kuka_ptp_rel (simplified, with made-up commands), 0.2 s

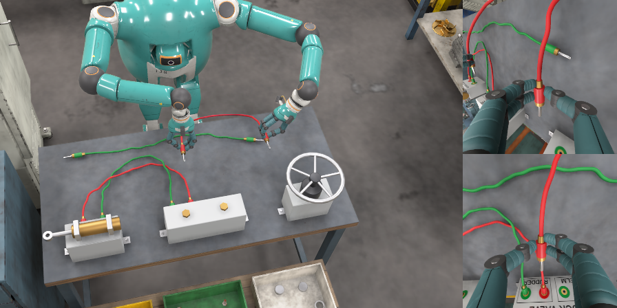R joints 109 40 -76 86 92 -88 -18, 529 -29 113, 11 -2 -99, 3 100 -1, 9, tips 0 -12 144, 12 13 146, -12 15 147. L joints 68 79 -44 88 118 -74 -68, 533 288 110, 11 -57 -81, 2 82 -57, 10, tips 0 13 144, 12 -13 146, -12 -14 146. Torso joints 447. Base. Camera 1599 -190 1681, -53 17 -83, 23 97 6

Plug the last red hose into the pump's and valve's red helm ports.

R: PTP_REL {A1 0.11, A2 -1.07, A3 0.03, A4 -1.40, A5 -0.05, A6 -0.04, A7 -2.13}
R: GRIP(0.0)
L: PTP_REL {A1 0.02, A2 -0.82, A3 0.21, A4 -1.29, A5 0.48, A6 -0.66, A7 -1.88}
L: GRIP(0.0)
